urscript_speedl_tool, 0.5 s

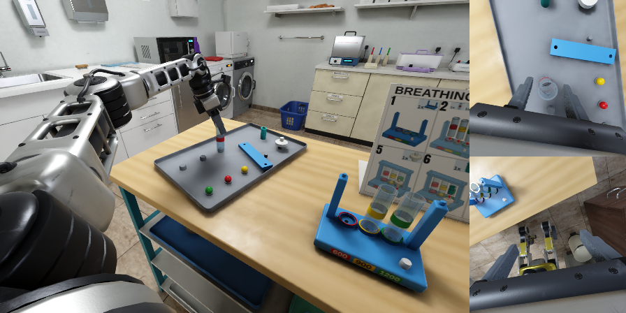R 355 42 5, 0 100 0, 70 0 -71, 110. L -52 276 641, 32 94 12, 35 0 -94, 52. Base. Head 46 32. Camera 379, 0 53 85, 100 0 0

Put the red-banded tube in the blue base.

speedl(in_tool([0.000, 0.000, 0.000, 0.00, 0.00, 0.00]), a=5) # right
rq_move(0) # right
speedl(in_tool([-0.002, 0.000, 0.001, 0.00, 0.00, 0.00]), a=5) # left
rq_move(214) # left
set_base([0.000, 0.000, 0.000])
set_head([0.00, 0.00])
